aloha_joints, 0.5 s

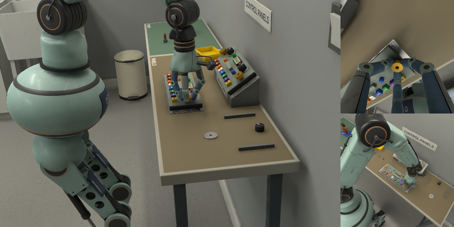R joints 30 25 121 8 28 125, 342 -211 39, 0 0 -100, -95 -31 0, 18, tips 0 -17 147, 15 9 146, -14 9 146. Torso joints 289. Base. Camera 231 -1361 542, 4 90 -43, 99 -8 -7
[0.532, 0.434, 2.116, 0.138, 0.489, 2.174, 0.13, 0.000, -0.017, 0.147, 0.015, 0.009, 0.146, -0.014, 0.009, 0.146, 0.289, 0.000, 0.000, 0.000]

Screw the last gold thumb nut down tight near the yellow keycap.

[0.530, 0.435, 2.115, 0.139, 0.488, 2.945, 0.02, 0.000, -0.001, 0.139, -0.003, -0.005, 0.135, 0.003, -0.004, 0.134, 0.290, 0.000, 0.000, 0.000]
